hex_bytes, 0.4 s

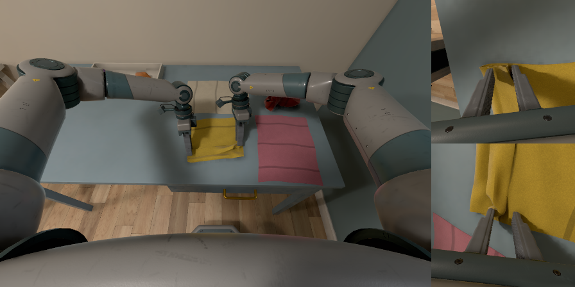R 107 669 431, 5 92 -38, -9 38 92, 31. L -116 671 382, 4 92 -39, -10 39 92, 31. Base. Head 0 58. Camera 1515, 0 85 53, 100 0 0

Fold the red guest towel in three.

7FC8797E055B7FA8089B77F98737D35508097FC9B6800800800800800
